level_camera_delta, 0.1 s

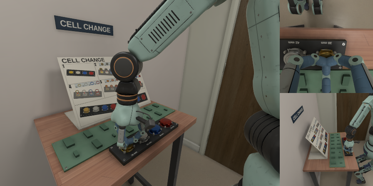R -33 290 344, -1 100 0, -96 -1 -26, 0, tips 0 -6 132, 5 3 132, -6 3 132. Base. Camera 1179, 1 31 95, 100 -3 0

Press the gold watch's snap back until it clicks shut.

R504486505500500500509t500514490i480488483m519490484 B500500500
